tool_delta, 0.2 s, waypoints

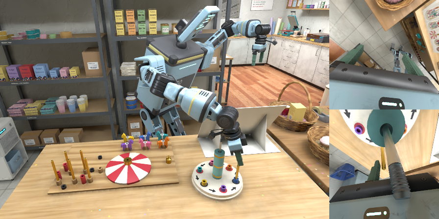R 300 579 697, 33 94 -7, 19 0 98, 24. L 622 348 1430, 0 100 0, -69 0 -72, 110. Base. Camera 727, -1 44 90, 100 2 0

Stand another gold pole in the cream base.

R488500468500500500500 L500500500 B500500500
